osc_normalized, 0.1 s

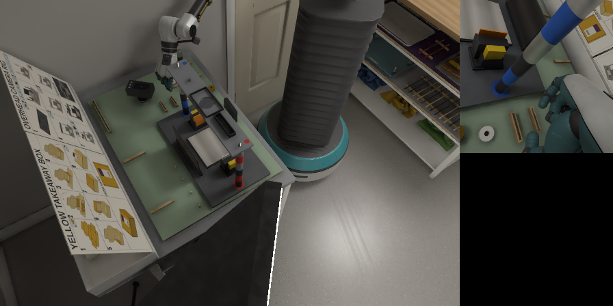R 420 -593 913, -3 0 -100, 100 0 -3, 22, tips 16 21 107, 17 73 107, 6 44 74, -10 40 66, -22 39 59. Base. Camera 1307 -155 1948, -51 -12 -85, -22 98 -1

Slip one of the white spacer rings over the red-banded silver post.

[-0.038, 0.055, -0.109, 0.005, -0.011, 0.036, 0.54, 0.000, 0.000, 0.000, 0.000, 0.000, 0.000, 0.000, 0.000, 0.000, 0.000, 0.000, 0.000, 0.000, 0.000, 0.000, 0.000, 0.000, 0.000]
